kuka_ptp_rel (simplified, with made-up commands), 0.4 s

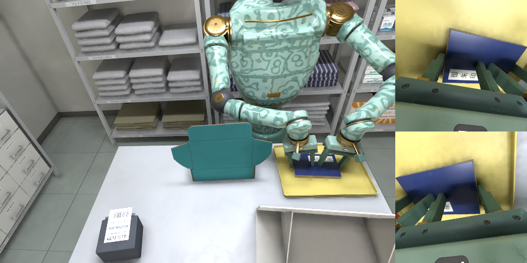R joints 62 3 -68 73 87 -102 98, 488 52 27, 1 20 -98, -10 -97 -20, 64. L joints 67 35 -77 88 102 -92 71, 499 153 26, -3 -20 -98, -9 -98 20, 63. Torso joints 336. Base. Camera 1165 -232 827, -74 -10 -66, -4 99 -11

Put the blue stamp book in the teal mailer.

R: PTP_REL {A1 1.64, A2 0.95, A3 0.19, A4 3.70, A5 3.06, A6 -3.30, A7 4.04}
R: GRIP(61.9)
L: PTP_REL {A1 2.16, A2 1.21, A3 -0.20, A4 3.58, A5 2.32, A6 -2.24, A7 3.44}
L: GRIP(61.7)
